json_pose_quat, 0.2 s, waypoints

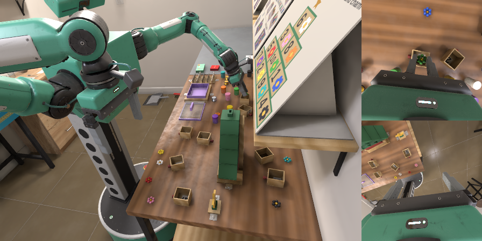R 459 -348 402, 0 0 -100, 0 -100 0, 110. L 574 424 64, 43 3 -90, 7 -100 0, 26. Base. Camera 781 -629 697, -41 69 -59, 90 41 -14
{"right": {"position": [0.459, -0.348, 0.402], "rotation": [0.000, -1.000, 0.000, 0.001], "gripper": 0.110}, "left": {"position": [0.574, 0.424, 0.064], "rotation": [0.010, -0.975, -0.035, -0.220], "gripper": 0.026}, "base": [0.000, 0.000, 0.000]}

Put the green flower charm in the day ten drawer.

{"right": {"position": [0.460, -0.349, 0.401]}, "left": {"position": [0.571, 0.427, 0.061], "rotation": [0.007, -0.975, -0.023, -0.219], "gripper": 0.000}}
